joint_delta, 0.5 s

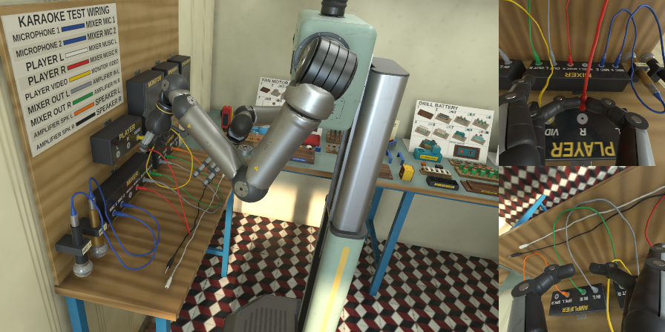R joints -5 26 -38 125 -46 -97 23, 359 -138 154, 38 -17 -91, 41 91 0, 18, tips 0 -19 129, 23 100 131, 0 17 130, -23 102 129. L joints 18 -1 -28 110 -14 -106 -55, 552 37 298, 40 0 -92, 10 99 5, 5, tips 0 14 130, 23 -77 145, 0 -9 132, -23 -77 145. Torso joints 936. Base. Camera 174 1013 821, 4 -88 -48, -99 -10 9

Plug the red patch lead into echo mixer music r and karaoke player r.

R500500501500500500499499t500500500i500504496m500500500r500500500 L515489511482500492489495t500490493i500500500m500516489r500500500 B500500500
